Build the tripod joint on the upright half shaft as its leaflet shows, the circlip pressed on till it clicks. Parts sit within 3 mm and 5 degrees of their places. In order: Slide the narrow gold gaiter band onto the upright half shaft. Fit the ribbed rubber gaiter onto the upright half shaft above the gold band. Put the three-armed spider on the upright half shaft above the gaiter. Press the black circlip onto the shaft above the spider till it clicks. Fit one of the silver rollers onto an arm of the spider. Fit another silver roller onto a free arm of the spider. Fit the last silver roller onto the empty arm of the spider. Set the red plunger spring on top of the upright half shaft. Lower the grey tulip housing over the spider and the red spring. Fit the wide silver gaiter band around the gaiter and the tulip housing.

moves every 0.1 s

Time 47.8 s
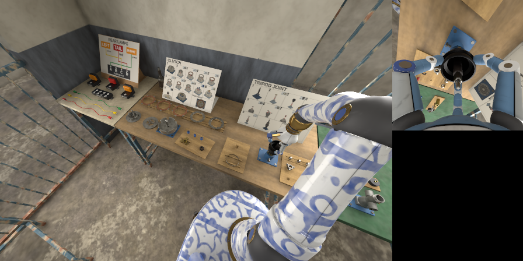C554 R606665342500600500540500592065t500462642i535521642m464522642e576549287

Rt500498503i501501503m499501503
Rt500497504i502501504m498501504
Rt500493503i505502503m495503503
Rt500493502i505502502m495502502
Rm497501501
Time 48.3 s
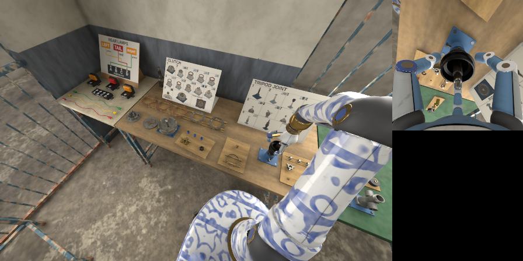C554 R606665342500600500540500592075t500456646i539523646m459525647e576549287

Ri502500500m499500500
Rt500499500m501499499
hold
hold
R500488500
R500476500t500503500i498499500m502498500
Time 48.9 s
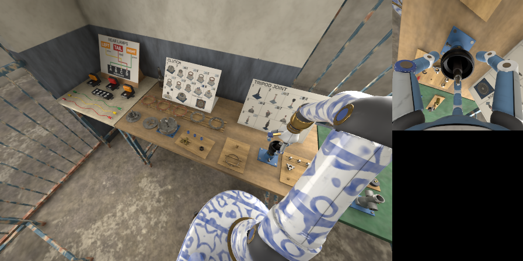C554 R606661342500600501540500592079t500452647i541524647m459524646e575549286

R499467498501500499500t500508494i493496494m507496495
R497466492502499498500t500512490i490494490m510494491
R496478475507492493500t500511488i490494488m511494488
R499495459512485488500t500510492i494497495m506496495
R510512456512479485500t500507499i493496500m507496500
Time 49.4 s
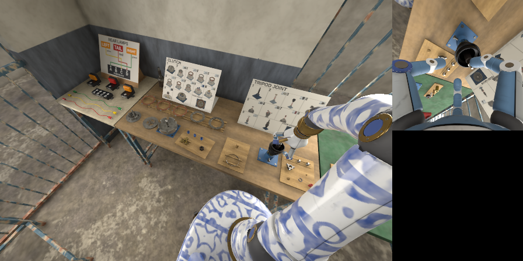C554 R606651330511598515524483596049t500469634i529517636m471516636e567538271

R524524463509475485500t500495505i499499498m501500498
R533533475502471488500t500497500i498499496m501499496
R535537484495470492500t500499496
R534541494489471498500t500505495i499499499m501499498
R531543501485473503500t500505498i493496497m508496496
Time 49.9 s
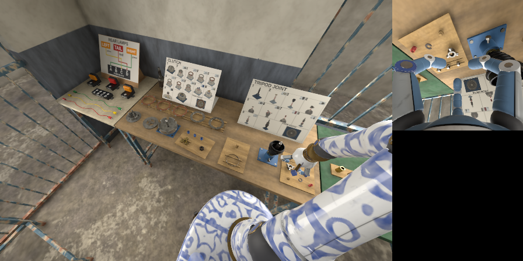C554 R623671321513597518470487595044t500469633i526515633m474515633e581543269

R525540506484479507500t500511496i484490491m517490491
R519535509486485508500t500501500i501500501m500501501
R512526509490491506500i506503503
R507517506494496504500
R503507503497498501500i504503501
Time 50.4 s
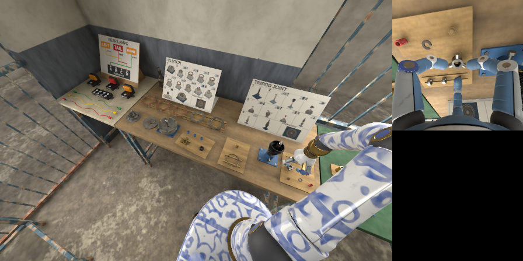C554 R630685324500600500452500588039t500471633i524513632m477514632e599560280

hold
Rm499500500
R500500500
R500500500
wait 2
R500505500500502500500
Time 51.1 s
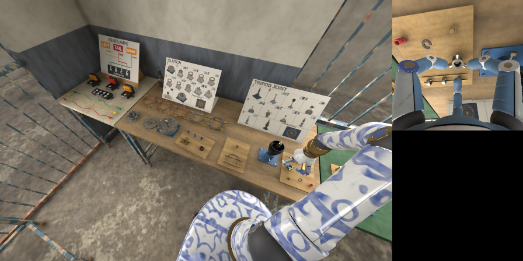C554 R630686324500600500451500587042t500471633i525515632m475515633e599561281

R500511500500503501500
R500514501501503501500
R500513501501503500500
R500512500
R500511500
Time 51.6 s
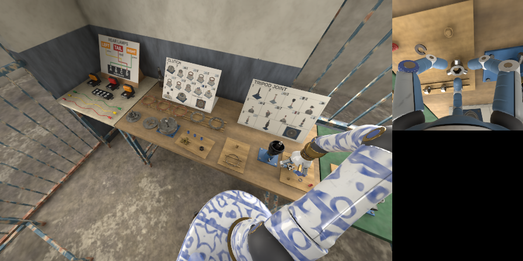C554 R630692324500600500456500590042t500471633i525515632m475515633e601565283

R500507500
hold
hold
Rt500504500i498499500m503498500
Rt500509500i493496500m507496500
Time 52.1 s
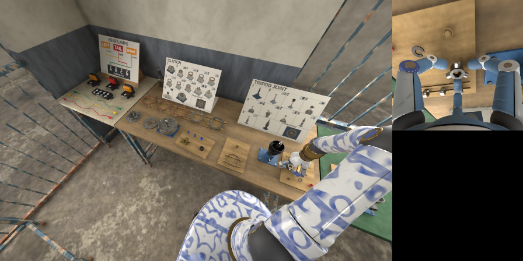C554 R630694324500600500456500590039t500473633i524514632m476514633e602566284

Rt500512500i490494500m511494500
Rt500510500i490494500m510494500
Rt500498499i500500499m501499499
Rt500499497i498499497m503498496
Rt500503495i494497494m507495493
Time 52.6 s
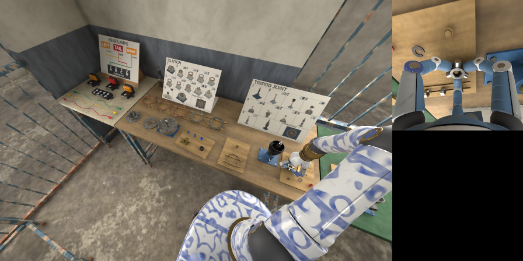C554 R630694324500600500456500590024t500479632i517510631m484510632e602566284

Rt500505496i492495494m508495493
Rt500506497i492496496m508496496
Rt500504499i495497498m505497498
hold
Rm506497498
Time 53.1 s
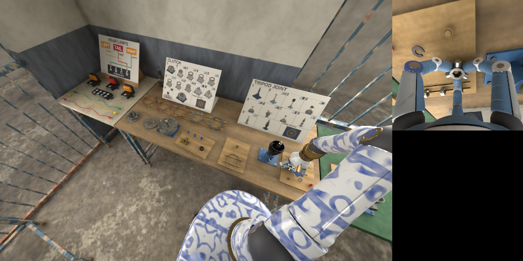C554 R630694324500600500456500590022t500480632i516509631m484509631e602566284

Rm506497497
R500498500
R500491500
R500483500
R499476500502499498500
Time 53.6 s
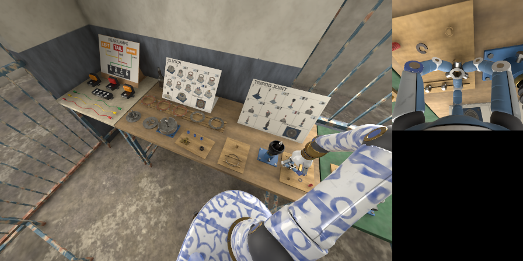C554 R630689324500600501455499589022t500480632i516509631m484509632e601564283

R498472500506499495500t500505498i494496497
R496467501509498492500t500506497i493496496m507496496
R494464503511496491500i492495496m508495495
R490461506512495490500t500507496i491495495m509495494
R486460509510494490500
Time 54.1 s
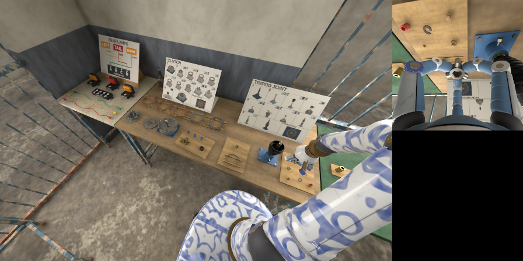C554 R627670327515597520449491585021t500481632i516509631m485509632e589548273

R481459514505492494500
R478460518499492498500
R477464520493493503500
R476469522489494507500
R476476522487495509500
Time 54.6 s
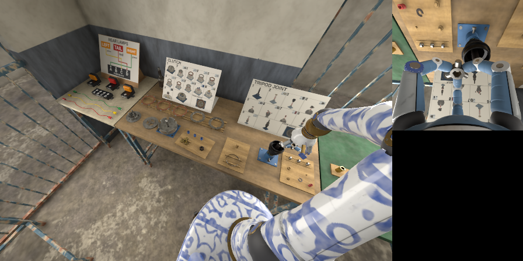C554 R615651336511598513438496579021t500481632i516509631m485509631e577541269

R478483520486496510500
R482491516489497508500
R487498512493498506500
R492501507496499504500
hold
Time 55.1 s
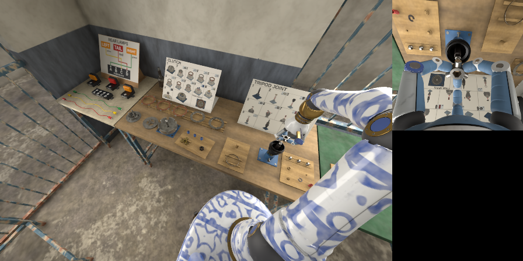C554 R607648342500600499435501576021t500481632i516509631m485509631e580546277

R500500500500500500500
hold
hold
hold
R501508499501499500500
R501515499501498500500
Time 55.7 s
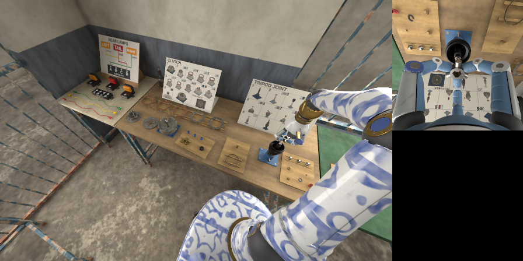C554 R607649342500600499435501576021t500481632i516509631m485509631e581546277

R500517499
R500515500500499499500
R500509500
hold
Rt500505497i494495496m507497496
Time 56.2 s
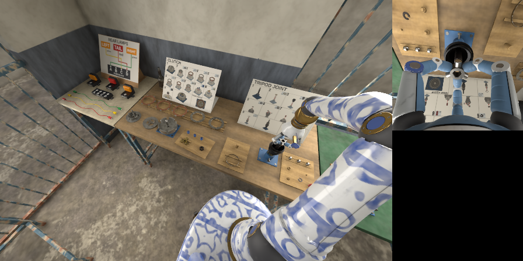C554 R607656342501600499434501575021t500481632i516509631m485509631e582548279

Rt500504498i495496497m506498497
hold
R500502500
R500504500m505497497
R500505500
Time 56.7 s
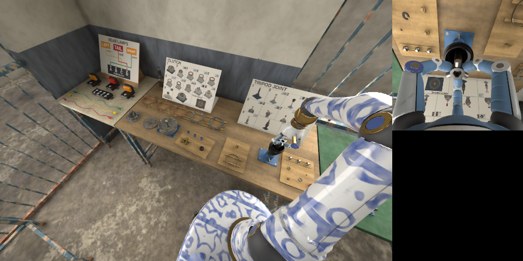C554 R607657342501600499434501575022t500480632i517509631m485509632e582548280

R500505500
R500505500
R500504500
R500504499
R501506499t500505497i493495496m506496497
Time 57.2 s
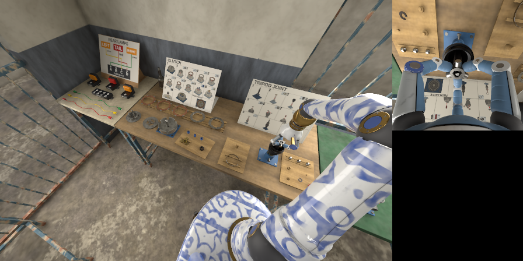C554 R607659342501600499433501575022t500480632i517509631m485509632e583549281

R501505500t500504497i494496496m505497497
R500505500t500505497i493495496m507496496
R500505499t500504498i494496497m506497497
R501505499
hold
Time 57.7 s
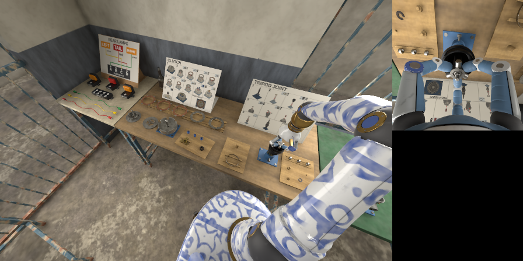C554 R607662342501600499434501575022t500481632i516509631m484509632e584550282

Ri494495496
Rt500505497i493495495m507496495
Rt500506497i492494495m508495495
R500500500m509495495
Ri491494494
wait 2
Rt500505497i493495495m507496496
Rt500502499i497498498m503498498
Rt500499500i500500501m500500501
Rt500499500i501500500m499501500
Rt500498500i501501500m499501500
Rt500498500i502501500m498501500
Rt500495500i504502500m496502500
Ri505503500m495503500
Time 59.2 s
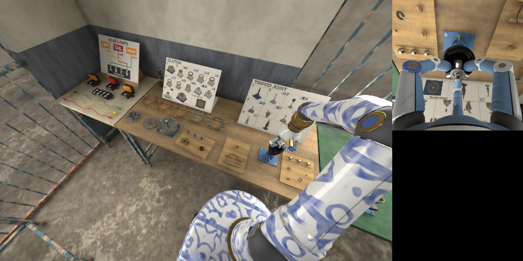C554 R607662342501600499434501575028t500477632i519511632m482511632e584550282

Ri503502500m496502500
Rt500499501i501501501
Ri500500501
hold
hold
R500488499
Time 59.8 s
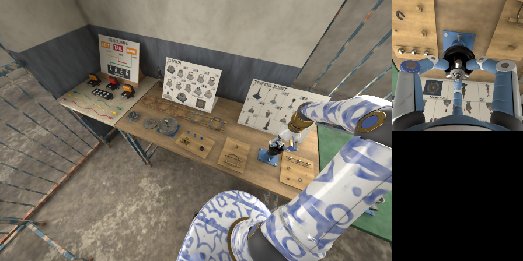C554 R607662342501600499434501575035t500474633i522513633m478513632e584550282

R502476497501500500500t500502500i499499500m501499500
R510475488505502497500t500504498i496498498m504498498
R519482478509503493500t500502500i499499500m501499500
R526496470511505491500t500503498i496498498m504498498
R530509465513507490500t500499501i501500501m499501501
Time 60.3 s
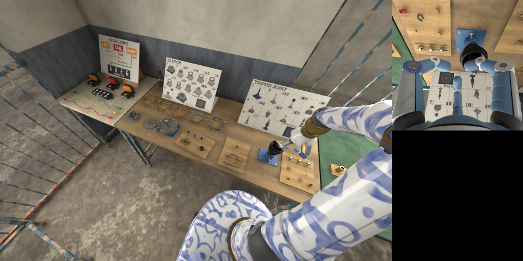C554 R616654333511599513438497578028t500478631i519511631m481511631e579542270

R533519463512509492500
R533525463510511495500i502501501
R532531466505512499500m499500501
R531535468500511503500
R527540473495510508500
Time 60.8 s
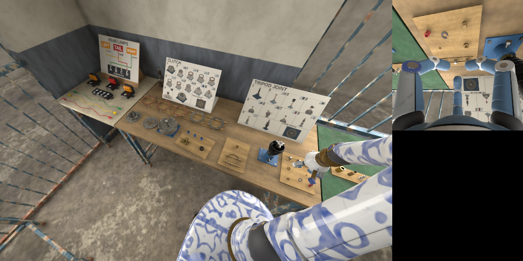C554 R634670315517597520454490588032t500476633i521512632m479512633e587544265

R523542478491510511500
R517542485489508511500
R511539491489506510500
R505531495491504507500
R502520498495502504500
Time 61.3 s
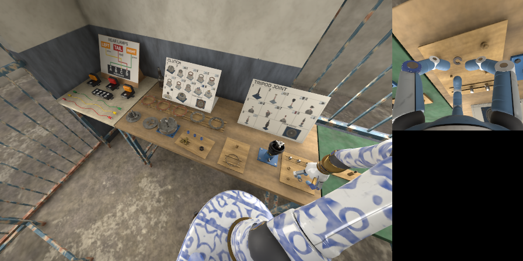C554 R639690308501600501466499594032t500476633i521512632m479512633e604560273

R500509500498501502500
R500503500499500501500
hold
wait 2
R499500500
R499503501500499499500
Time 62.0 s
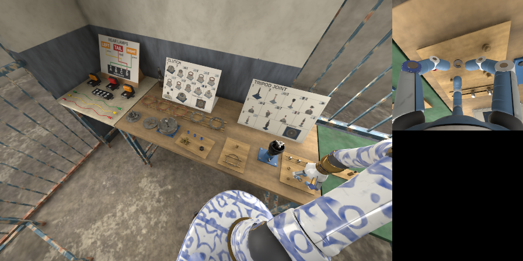C554 R640691308499600500466500594032t500476633i521512632m479512633e605563274

R499504501
R499505501500499500500
R499505500
R500505499
R500505500
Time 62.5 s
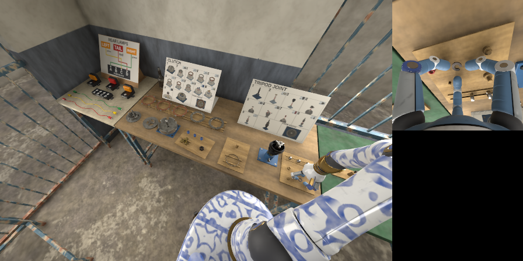C554 R639694308500600500465500594032t500476633i521512632m479512633e606564275

R500505500
R500505500
R500505500
R500505500
R500500500
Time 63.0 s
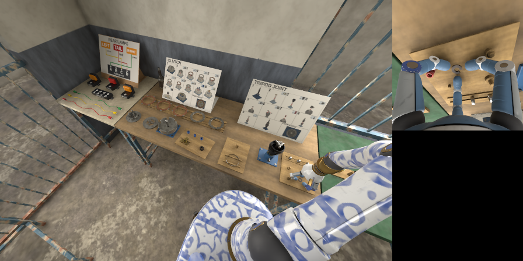C554 R639696308500600500465500594032t500476632i521512632m479512632e607566276

R500499500
hold
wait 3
R500501500
R500502499t500503500i498499500m503499500
R500502499t500509500i493496500m508496500
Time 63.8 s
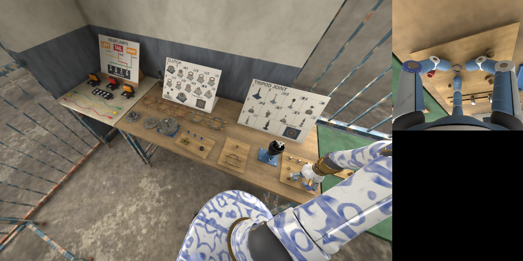C554 R639696308500600500465500594029t500478632i520512632m480511633e607566276

Rt500511500i490494500m510494500
R500502500t500500499i499500500m501499500
Rt500501499i496498498m504498498
Rt500501499
Rt500503499i496498498m504498498
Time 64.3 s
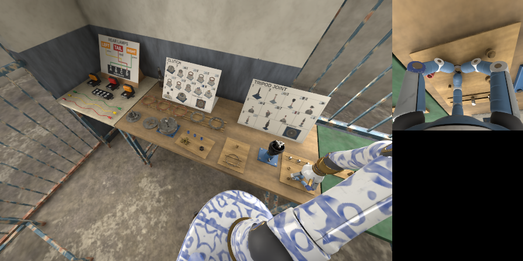C554 R639696308500600500465500594015t500484631i514508631m487508631e607566276

Ri497499499
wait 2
R500494500
R500486500501500499500
R498475501504502497500i497498498
R496467502507505494500t500502499i496498498m504498498
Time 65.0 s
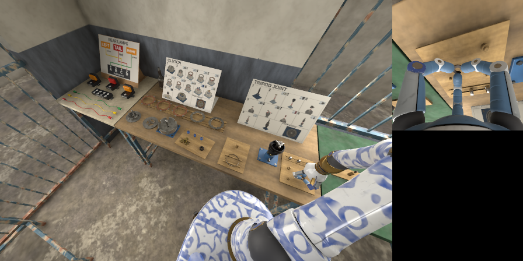C554 R639689308503600504467497594015t500484631i514508631m487508631e604561274

R493461505510508492500t500503499i495497497m505497497
R489459508511510492500t500504498i494497496
R486459512512512493500
R483461516511514495500
R479462520509516498500
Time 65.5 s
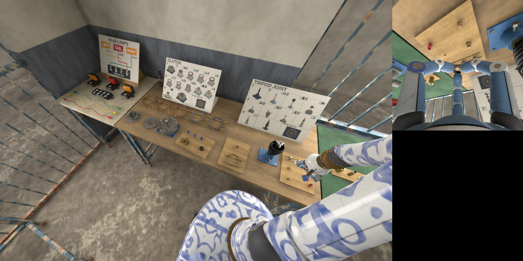C554 R632667315519596521487481597015t500484632i514508631m487507631e587544266

R476463524507517501500
R474466527503517505500
R473470529499516508500
R473474530495515510500
R473479530493513511500
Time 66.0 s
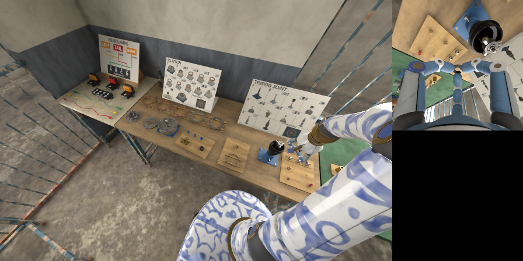C554 R619652328516597517516481597015t500484632i514508631m487507631e571538268

R473484531491511512500
R474489530491510511500
R479497523492507508500
R486504515495503506500
R494505508498501503500
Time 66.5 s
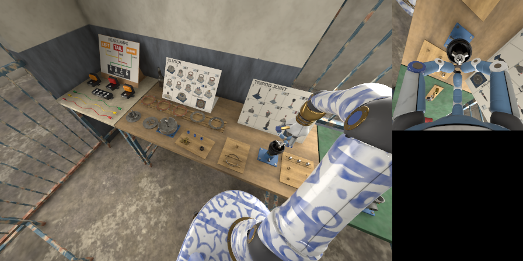C554 R607648341500600500533500594015t500484632i514508631m487508631e572543279

R498502503
hold
hold
hold
R500501500
R500503500
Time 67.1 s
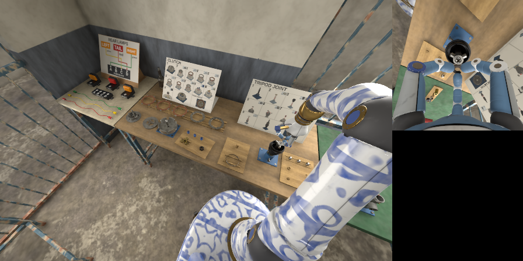C554 R606648342500600500533500594015t500484632i514508631m487508631e572544280

R501505500
R501505500
R500505500
R500505500
R500505500
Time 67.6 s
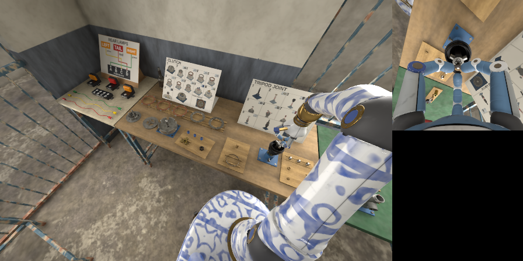C554 R607651342500600500533500594015t500484632i514508631m487508631e573545281

R500505500
R500505500
R500505501
R500505500
R500505500
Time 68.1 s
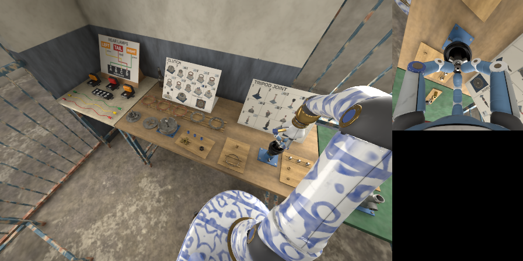C554 R607654342500600500533500594015t500484632i514508631m487508631e573546282

R501504500
R501504500
R500505500
R499505500
R500505500
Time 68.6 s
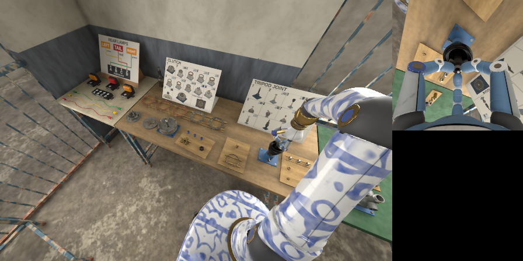C554 R607657342500600500533500594015t500484632i514508631m487508631e574547284

R500505500
R500500500
R500499500
hold
hold
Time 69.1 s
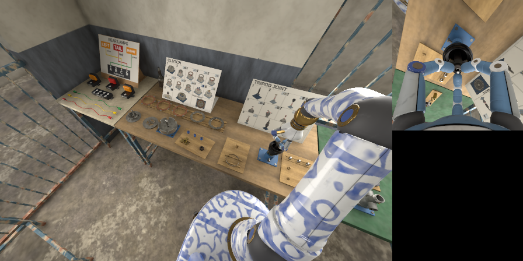C554 R607657342500600500533500594015t500484632i514508631m487508631e574547284

hold
hold
R500502500t500505497i492497496m507497497
R500505500t500508494i489495492m510495493
R500507500i488495492m511494493
R500508500i488494492
